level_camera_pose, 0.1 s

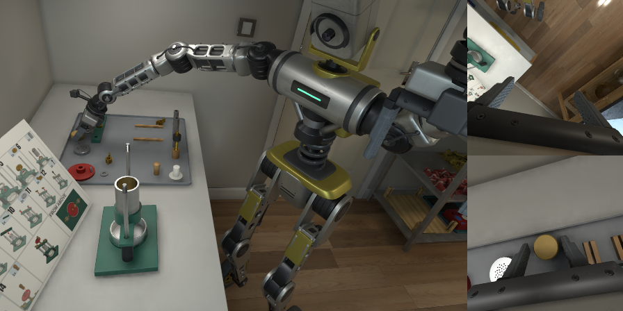R -472 714 1015, -54 84 -10, -18 0 98, 59. L 262 204 303, 0 100 0, 68 0 -73, 110. Base. Camera 739, 10 57 81, 99 -17 0
R382678504446584490482500598059 L565551326500600500568500427110 B500500500

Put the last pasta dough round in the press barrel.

R382678504447584491482500598056
